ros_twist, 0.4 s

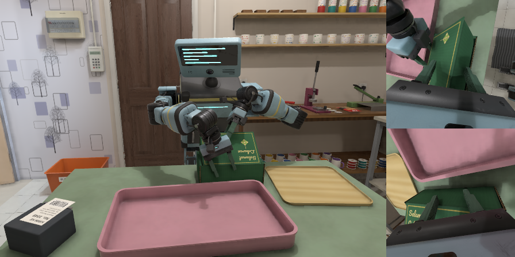R 670 -34 76, 1 37 -93, -2 -93 -37, 60. L 544 -3 164, 33 -49 -81, -92 2 -39, 68. Base. Camera 1501 -225 472, -96 8 -27, 9 100 -1

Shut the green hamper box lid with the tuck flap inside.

right_twist: {linear: {x: 0.000, y: 0.000, z: 0.000}, angular: {x: 0.00, y: 0.00, z: 0.00}}
right_gripper: {position: 0.060}
left_twist: {linear: {x: 0.007, y: -0.002, z: -0.056}, angular: {x: -0.01, y: 0.27, z: 0.00}}
left_gripper: {position: 0.068}
cmd_vel: {linear: {x: 0.000, y: 0.000}, angular: {z: 0.000}}
